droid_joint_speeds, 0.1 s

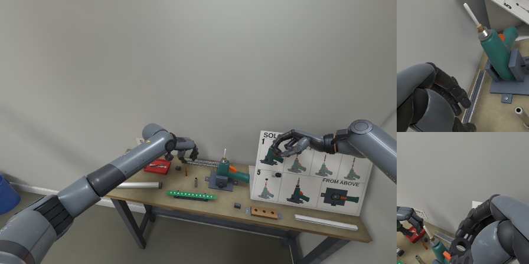R joints 38 59 -31 85 119 -56 6, 623 -185 263, -30 76 -58, 93 36 0, 23, tips 17 28 124, 25 67 125, 6 66 124, -14 43 56. L joints 32 41 -35 91 60 -53 -13, 645 153 126, 6 -6 -100, -69 72 -9, 21, tips 17 -29 123, 25 -66 125, 6 -65 125, -13 -40 66. Torso joints 703. Base. Camera 134 16 709, 76 14 -63, 18 -98 0

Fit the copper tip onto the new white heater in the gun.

[0.00, -0.01, 0.00, -0.01, 0.00, 0.00, -0.01, 0.92, 0.000, 0.000, 0.000, 0.000, 0.000, 0.000, 0.000, 0.000, 0.000, 0.000, 0.000, 0.000, -0.04, -0.08, -0.05, -0.26, 0.06, 0.17, -0.23, 0.77, 0.000, -0.001, -0.010, 0.000, 0.000, 0.000, 0.000, 0.000, 0.000, 0.000, 0.000, 0.000, 0.003, 0.000, 0.000, 0.00]
